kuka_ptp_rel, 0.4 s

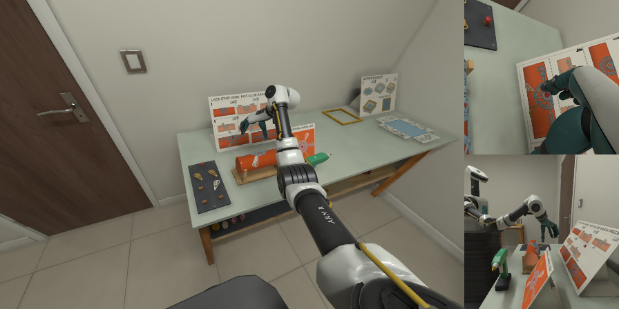R joints 64 23 65 43 -97 -55, 657 -353 167, 12 -9 -99, 62 79 1, 96, tips 15 -12 123, 21 101 126, 4 106 126, -13 105 122, -28 100 105. Torso joints 271. Base. Camera 122 -34 594, 68 -27 -68, -34 -94 3

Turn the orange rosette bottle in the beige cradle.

PTP_REL {A1 0.54, A2 -3.35, A3 -0.03, A4 -9.03, A5 -2.77, A6 5.49}
GRIP(93.8)
SET_thumb({thumb_x 0.3, thumb_y 5.1, thumb_z 1.0})
SET_index({index_x -0.3, index_y -2.7, index_z 1.7})
SET_ring({ring_x -0.1, ring_y -3.7, ring_z 0.1})
SET_little({little_x -0.6, little_y 0.4, little_z 0.4})
